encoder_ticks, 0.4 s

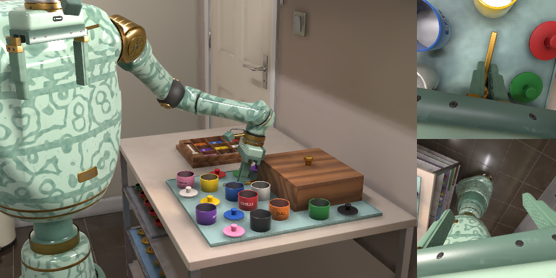R joints 129 53 -89 117 -106 133 -160, 344 -226 480, 0 0 -100, 0 -100 0, 110. L joints -14 48 17 89 100 -118 72, 248 522 26, -17 -19 -97, -70 72 -2, 8. Torso joints 396. Base. Camera 1042 -780 670, -55 77 -32, 82 57 -1
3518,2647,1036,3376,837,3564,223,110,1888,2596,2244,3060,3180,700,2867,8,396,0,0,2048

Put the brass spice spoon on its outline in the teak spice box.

3518,2646,1036,3376,837,3564,223,110,1845,2641,2268,3114,3239,670,2863,0,396,0,0,2048
